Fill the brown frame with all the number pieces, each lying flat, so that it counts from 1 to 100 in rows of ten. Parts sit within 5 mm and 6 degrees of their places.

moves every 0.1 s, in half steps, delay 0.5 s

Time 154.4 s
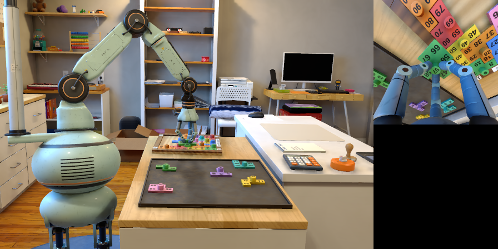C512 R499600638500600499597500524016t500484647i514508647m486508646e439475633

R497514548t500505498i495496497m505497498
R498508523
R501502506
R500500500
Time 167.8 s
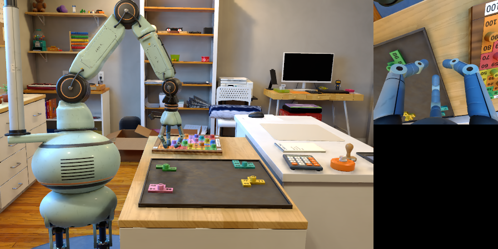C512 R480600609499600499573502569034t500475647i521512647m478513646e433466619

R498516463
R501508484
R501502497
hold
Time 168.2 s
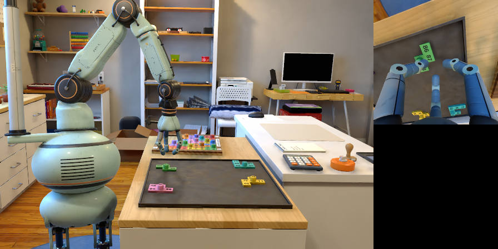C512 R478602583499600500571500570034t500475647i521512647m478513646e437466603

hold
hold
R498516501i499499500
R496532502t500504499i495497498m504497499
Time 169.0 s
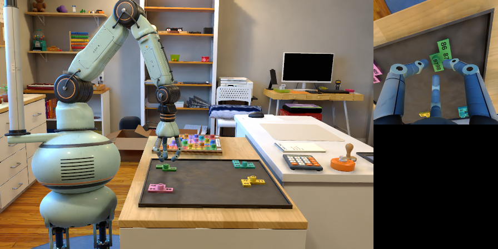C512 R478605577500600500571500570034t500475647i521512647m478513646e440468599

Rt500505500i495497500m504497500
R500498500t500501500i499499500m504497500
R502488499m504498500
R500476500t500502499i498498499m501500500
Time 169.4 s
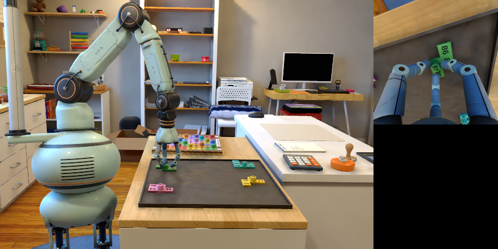C512 R478612577500600500571500570024t500480647i517510647m482511646e444472598

R500464500t500506498i493496497m504498498
R500458500t500508497i491495496m505497497
R499464512500506500500
R497474526500514500500t500506498
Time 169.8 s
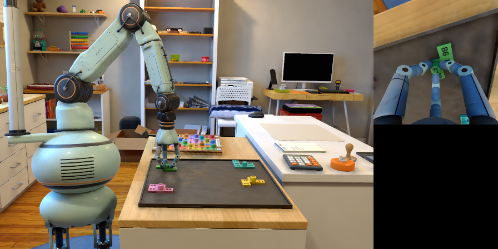C512 R477612577500600500571500570018t500482647i515509648m485508647e444471598

R496484542500522500500
R494490556500528500500
R494494565500532500500
R493498568500536500500t500506497i493494496m506496497
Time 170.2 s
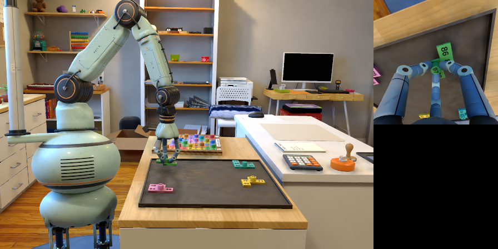C512 R478604577500600500571500570016t500483647i514509647m486508647e438466600

R492500571502536499500i492494496
R493500572503536501500t500507497i491493495m508495496
R492500571501536502500
R493500572500538500500
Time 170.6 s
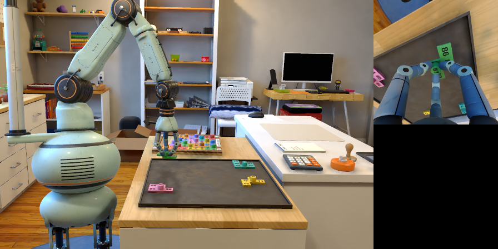C512 R477601587500600499583500556016t500484647i514509647m486508647e434464608

R492500571502538499500
R492500571502538499500
R492500571500536500500
R493500572500536500500
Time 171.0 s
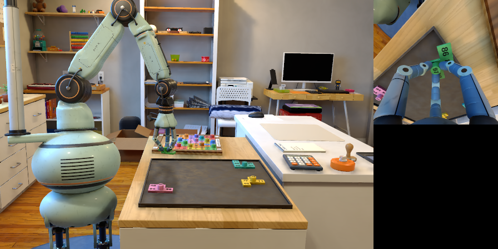C512 R475601603500600500595500531016t500484647i513509647m486508646e431464618

R494500570500536500500
R494500570502538499500
R493500572503538501500
R492498571501536502500
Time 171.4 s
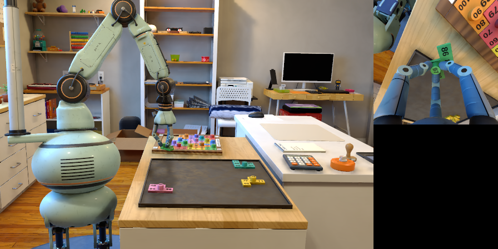C512 R474601619500600499600500503016t500484647i513508647m486508646e428464626

R493498572500536500500
R494500570502536499500
R492502571502538499500
R492502571500538500500
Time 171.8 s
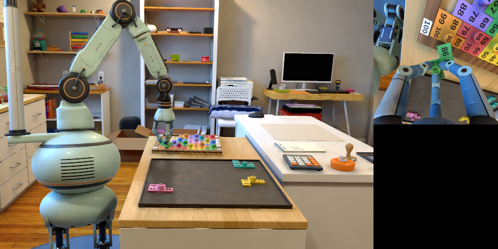C512 R472601635500600499597499476016t500484647i513508647m486508646e425465634

R493504568500536500500
R496506560502532499500
R496510546502524499500
R496514533500516500500
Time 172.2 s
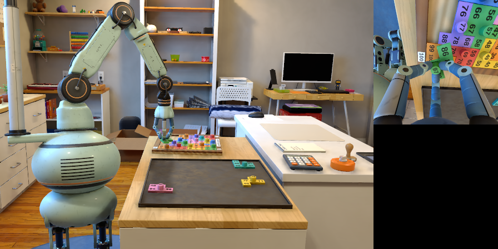C512 R471601650500600500587500450016t500484647i513508647m486508646e422467641

R498510519
R500504504503502501500
hold
hold
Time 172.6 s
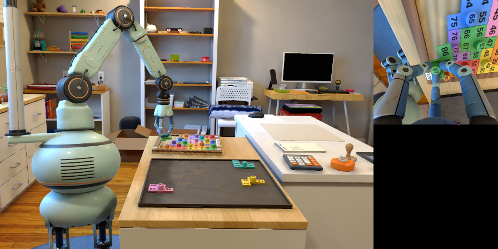C512 R470602664500600500571499430016t500484647i513508647m486508646e421470647

R498508501501502497500
R496518502500504496500
R496520502500502496500
R498518501
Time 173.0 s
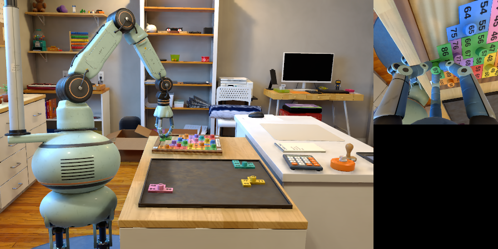C512 R469604668500600500567500426016t500484647i513508647m486508646e422471648

R500516500
R500514500
R502512499
R501512497500502500500
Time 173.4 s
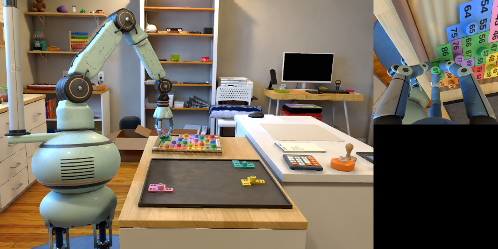C512 R469606668502600500566499425016t500484647i513508647m486508646e422472649

hold
R499502498
hold
hold
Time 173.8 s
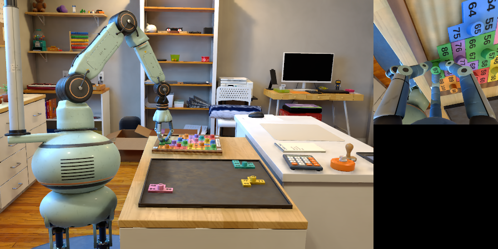C512 R469609668502600501566499425016t500484647i513508647m486508646e424474650

Rt500506498i494495497m506496497
Rt500502499i498498499m502499499
Rt500499500i501501500m499501500
Rt500497500i503502500m497502500
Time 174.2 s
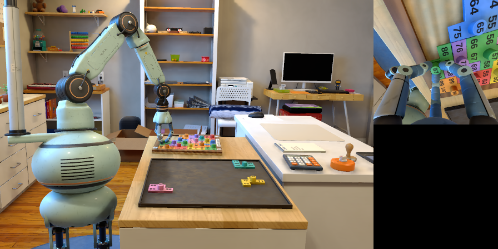C512 R469611667502600501566499425017t500483647i514509647m486508647e424474651

Rt500495500i504502500m496502500
Rt500495499i505502499m495503500
Rt500495499i503501499m497502500
Rt500498500m499501500
R500496500t500501500
R500480500
R501462497500498500500t500498500i503501500m497501500
R511460486500494500500
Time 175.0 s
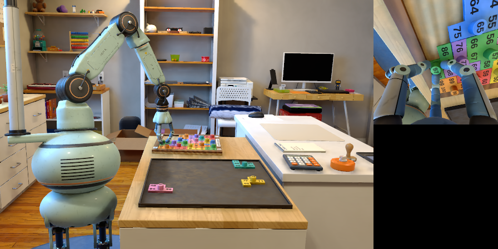C512 R469611667502600501566499425027t500478647i518511647m482511647e424474651

R524468468498488501500i502501500
R540478449498480501500
R551486432496474502500
R560494422496470502500
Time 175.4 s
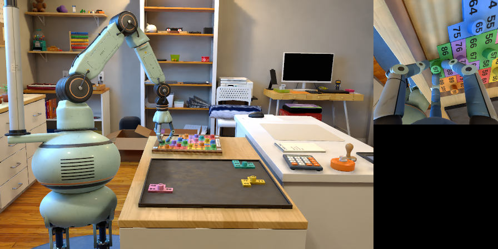C512 R469608667502600501566499425028t500478646i519511646m481511647e422472649

R563498415496468500500
R566500412496466500500
R566500412496466500500
R566502412496466500500
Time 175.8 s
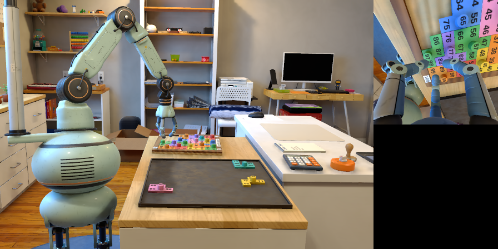C512 R475601659502600500574499433033t500475647i522512646m478512647e425469642

R566502412495466498500
R564500413495466498500
R566500412495466498500
R566500412495466498500
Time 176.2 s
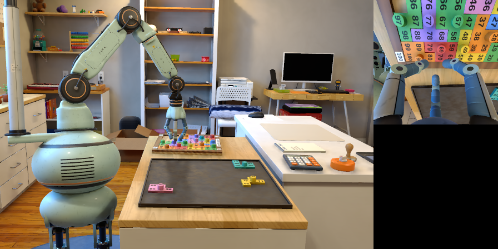C512 R489601640501600498588498453034t500475647i522512646m478512647e435471634

R564500413496466497500
R565500415496466497500
R565502415496466497500
R566502412496466497500
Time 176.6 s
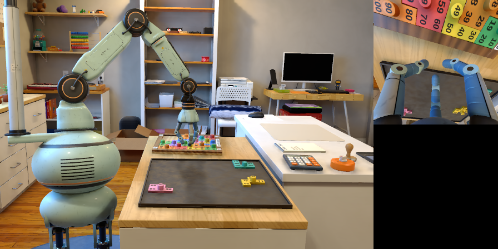C512 R503601620503600495597496477034t500475647i522512646m478512647e444475624

R566500412496466496500
R566500412496466496500
R566500412496466496500
R564500413496466497500
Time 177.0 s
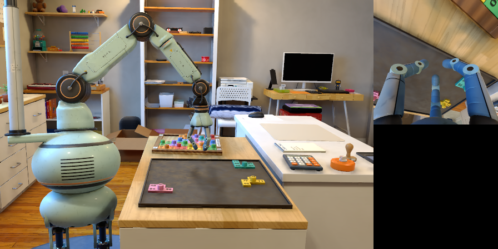C512 R518601601505600494600495503034t500475647i522512646m478512647e452481613

R564502413496466497500
R566502412497466495500
R566502412497466495500
R561506416497468495500
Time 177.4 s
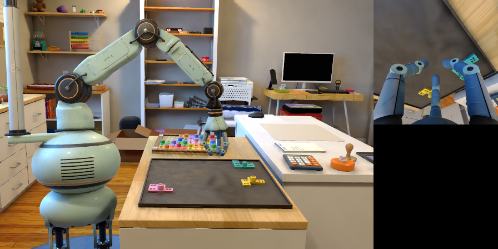C512 R532601581509599493595494529034t500475647i522512646m478512647e459489601

R557510425497472495500
R545516442498478496500
R532518460498484496500
R516512479
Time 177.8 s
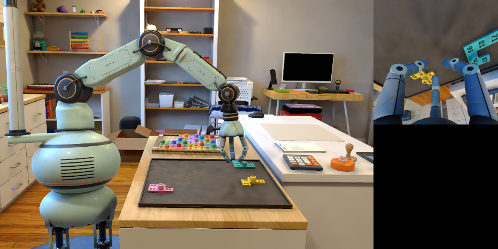C512 R546601562513599494585493553034t500475647i522512646m478512647e465502588

R505504493499498498500
hold
hold
hold
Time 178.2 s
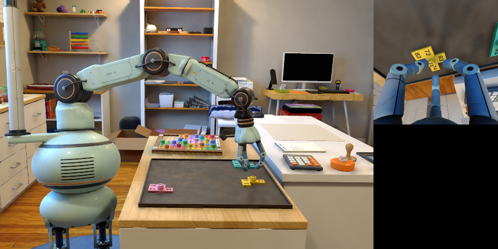C512 R557604547516599495573492568034t500475647i522512646m478512647e469518578

hold
R500512500t500502499i497499499m503499499
R500526500t500505498i494497497m507496497
R500532500500498500500t500505500i496498500m504498500
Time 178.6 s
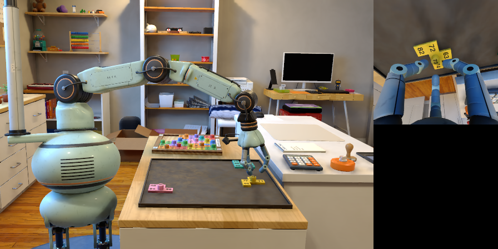C512 R558604545517598495571492570034t500475647i522512646m478512647e469519578

R500530500t500503501m502499501
R500518500t500502501i499499502m501499502
Rt500504501i497498501m503498501
Rt500505500i496498500m504498500
R499498498t500505500i495497500m505497500
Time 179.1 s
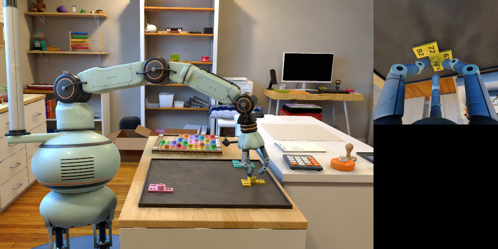C512 R558608545517598495571492570026t500478645i518510645m482510645e470522577

R499488498t500500499i499500500m505497500
R500474500t500503498i496497498m504498498
R500462500t500507497i492495495m507496495
R499458503500502500500t500506498i493496496m505497496
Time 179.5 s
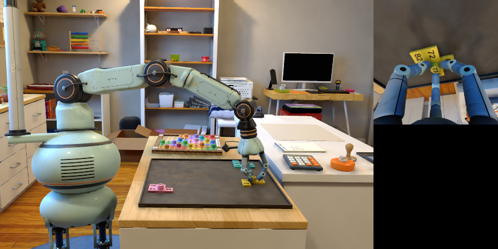C512 R558611545517598495571492570020t500482647i516509647m484509647e470523577

R493466517500506500500
R482480536500510500500
R469488560500518500500
R461492579500524500500
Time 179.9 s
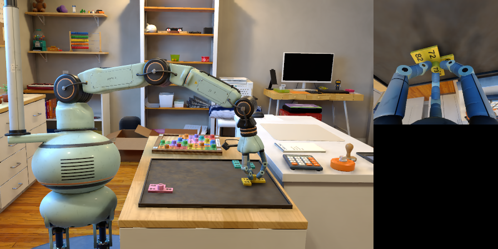C512 R558608545517598495571491570017t500483647i515509647m487508647e469520578

R455494594500528500500
R449498601501530502500
R449500601501532502500t500506497i493494496m506497497
R448500599501532502500t500507497i492494496m507496497
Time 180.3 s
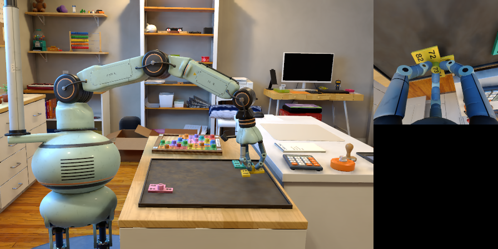C512 R555602551517598494575491566016t500484647i515509647m486508646e467508583

R448500599501530502500
R449500601501530502500
R451500600498532501500
R451500600498532501500
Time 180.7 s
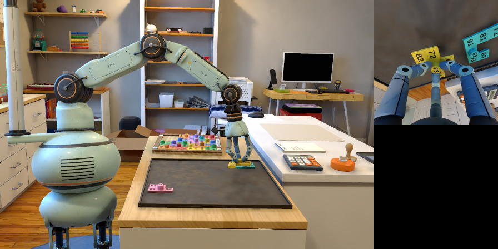C512 R545601571516598491587491548016t500484647i515509647m486508646e462494598

R451498600501532502500
R450498598503532501500
R449500601501532502500
R449500601501532502500
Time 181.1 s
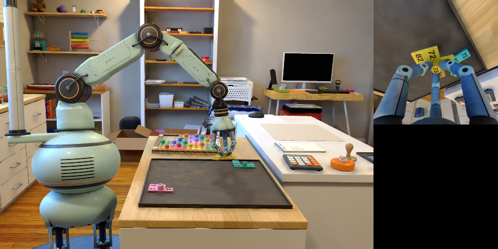C512 R534601593513598488596491527016t500484646i515509647m487508646e456487613

R451500600500530500500
R451500600500530500500
R449500601500532500500
R449500601501532502500
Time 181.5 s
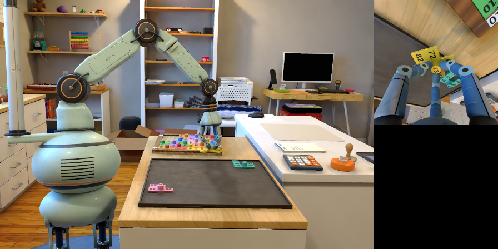C512 R523601615510598485600491503016t500484646i515509647m487508646e450483626

R449500601501532502500
R451500600502532499500
R449500601502532499500i492493495
R451500600501532502500
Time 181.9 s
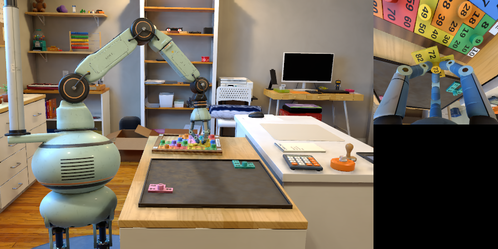C512 R513601637506598483597491480016t500484646i515509647m487508646e444482638

R451500600501530502500
R453502599500530500500
R455504594500530500500
R458506583500526500500
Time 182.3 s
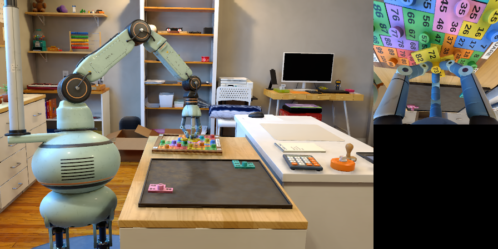C512 R501601660502598482590490457016t500484646i515509647m487508646e438483649

R467510565502520499500
R477512545503514501500
R489508523501508502500
R497504508
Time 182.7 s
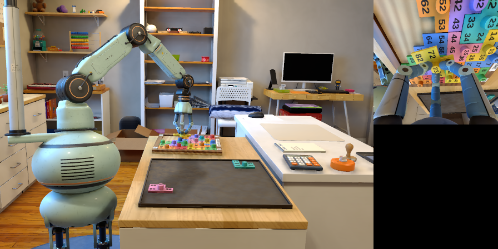C512 R491601681497598482577490437016t500484647i515508646m487508646e433487658

hold
R499500498502500499500
hold
hold
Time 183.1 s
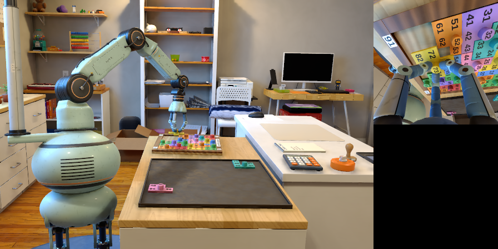C512 R484603694495598483568491427016t500484647i515508646m487508646e431491663

R497498499511504499500
R496498497520508499500
R496506497515508499500
R499514498m505495497
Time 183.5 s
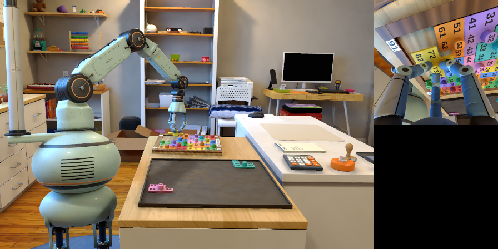C512 R484603695495598483567491427016t500484647i515508646m487508646e431491663

R500520500
R500518500
R500516500
R500514500
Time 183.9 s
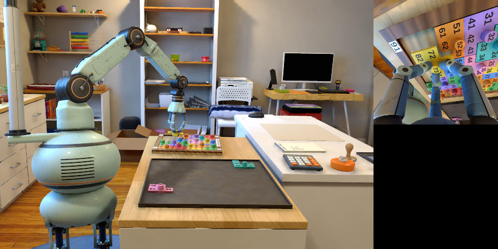C512 R484603694495600492565497424016t500484647i515508646m487508646e431488660

R502514499500498500500
R504512500
hold
hold
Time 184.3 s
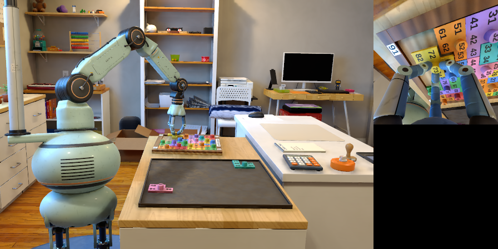C512 R483607695495600493564498423016t500484647i515508646m486507646e432490661

hold
Rt500504499i496497498m503498499
Rt500501500i499500500m501500500
Rt500498500i502501500m498501500
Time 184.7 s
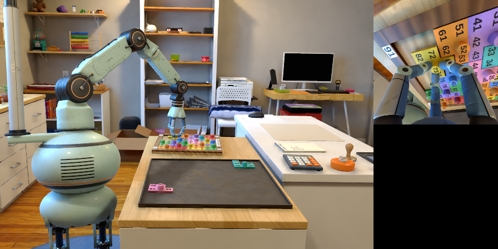C512 R484610695495600493565498424016t500484647i515508646m486507646e433491662

Rt500496500i504502500m496502500
Rt500496499
Rm497502500
hold
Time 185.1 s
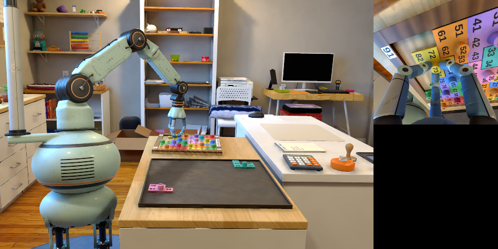C512 R484610695495600493565498424017t500483647i515508647m486507647e433491662

Rt500499500
R500490500m499501500
R500470500
R499460489500498500500t500497500i503502500m497502500
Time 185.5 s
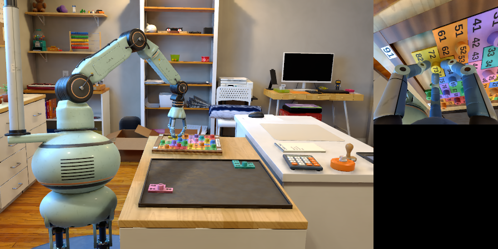C512 R484610695495600493565498424026t500479646i519510647m482510647e433491662

R497466472500494500500m497502500
R498476450500490500500
R497484426500486500500
R497490408502484499500
R494494398502482499500
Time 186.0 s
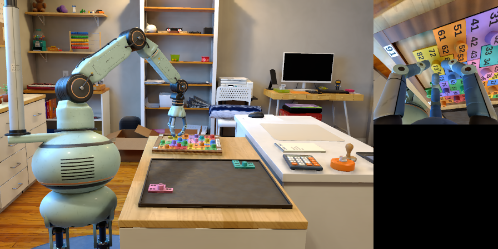C512 R484606694495600493565498424027t500478646i519511647m481511647e431488660

R494498394500480500500
R494500394500480500500
R496500393500480500500
R495500391500480500500
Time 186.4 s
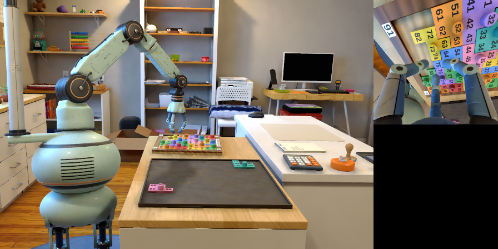C512 R483601681496600493571498430033t500475646i522512647m479512647e429479653

R494500394500482500500
R495500395500482500500
R495500395500480500500
R496500393500480500500
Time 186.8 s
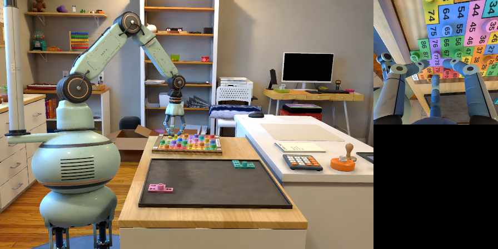C512 R482601658498600494581499441034t500475646i522512647m478512647e429472643

R496500393500480500500
R496500393500480500500
R495500395500480500500
R494500394500480500500
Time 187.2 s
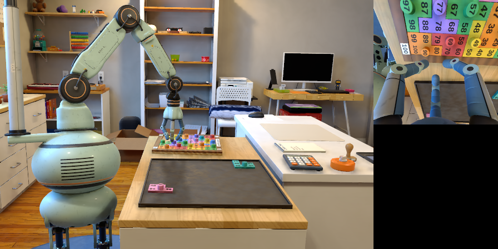C512 R481600635499600495588499453034t500475646i522512647m478512647e430468632

R496500393502480499500
R496500393500480500500
R496500393500480500500
R497500394500480500500
